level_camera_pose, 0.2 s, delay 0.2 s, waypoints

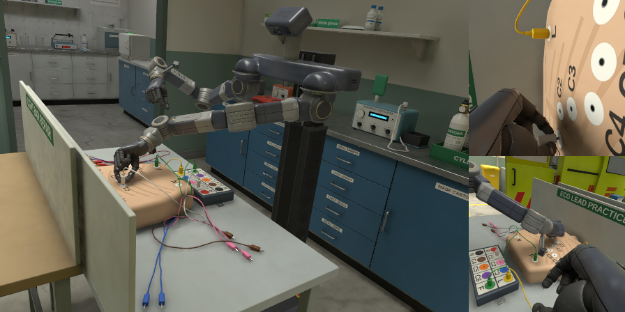R -264 332 1525, 44 85 -30, -25 -21 -95, 11, tips 15 28 124, 15 65 125, 7 44 74, -10 40 66, -21 39 59. L -310 488 1082, 11 66 -74, 97 8 22, 0, tips 12 -37 123, 16 -58 125, 6 -45 63, -10 -43 56, -22 -42 51. Base. Camera 590, 3 33 94, 100 -10 0
R434583631544585470475479405011t500500500i500500500m500500500r500500500l500500500 L422622521511566426597508522000t500500500i500500500m500500500r500500500l500500500 B500500500

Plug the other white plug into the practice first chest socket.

R434583631544585470475480405012 L423626520509567426597512522001t506476489i506527487l501501501
